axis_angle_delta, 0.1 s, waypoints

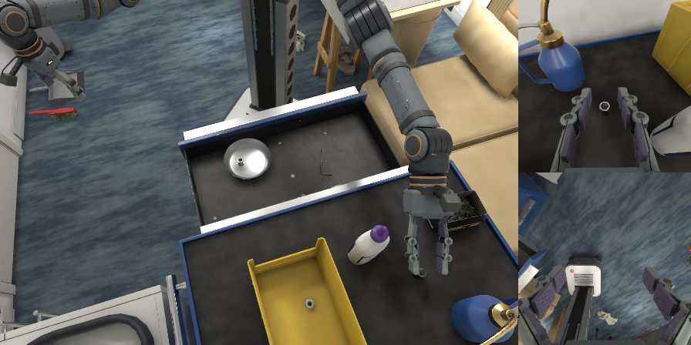R 642 -216 1030, 0 0 -100, 0 -100 0, 106. L 648 750 1027, 77 41 -49, 47 -88 0, 40. Camera 911 560 1693, -39 -26 -88, -48 88 -5

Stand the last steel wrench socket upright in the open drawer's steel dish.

right position: 0.0 0.0 0.0; rotation: 0.55 -0.77 -0.34 0.1
left position: 0.0 0.0 -2.5; rotation: -0.02 0.03 1.00 2.5
